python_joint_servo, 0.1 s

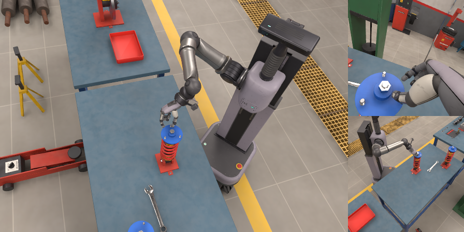R joints 153 57 44 110 81 69 -72, 536 -231 330, 37 30 -88, 64 -77 0, 16, tips 13 20 104, 14 59 105, 5 37 62, -8 34 55. Torso joints 668. Base. Camera 1082 67 1349, -49 -25 -83, -57 81 9
arm.servo_j([2.670, 0.993, 0.764, 1.927, 1.408, 1.197, -1.253])
arm.gripper.move(0.016)
arm.move_thumb(0.013, 0.020, 0.104)
arm.move_index(0.014, 0.059, 0.105)
arm.move_middle(0.005, 0.037, 0.062)
arm.move_ring(-0.008, 0.034, 0.055)
torso.move(0.668)
base.move(0.000, 0.000, 0.000)

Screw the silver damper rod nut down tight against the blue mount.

arm.servo_j([2.664, 0.987, 0.762, 1.914, 1.407, 1.196, -1.254])
arm.move_thumb(0.014, 0.019, 0.104)
arm.move_index(0.012, 0.059, 0.105)
base.move(0.000, -0.001, 0.000)
